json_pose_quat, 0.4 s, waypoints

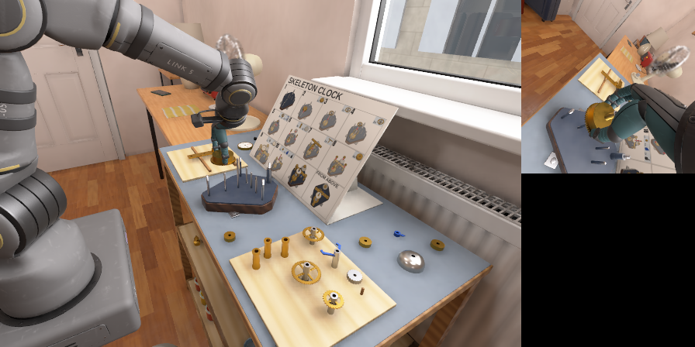R 424 129 138, 0 0 -100, 13 99 0, 44, tips 13 11 105, 20 67 105, 6 68 105. Base. Camera 220 -437 428, 42 76 -50, 88 -48 1
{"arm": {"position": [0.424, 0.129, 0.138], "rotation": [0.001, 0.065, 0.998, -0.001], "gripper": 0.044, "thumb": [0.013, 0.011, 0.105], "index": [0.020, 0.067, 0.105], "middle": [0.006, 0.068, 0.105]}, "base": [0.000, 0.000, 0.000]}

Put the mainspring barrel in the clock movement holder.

{"arm": {"position": [0.426, 0.130, 0.118], "gripper": 0.029, "thumb": [0.014, 0.021, 0.104], "index": [0.020, 0.064, 0.105], "middle": [0.005, 0.063, 0.104]}}
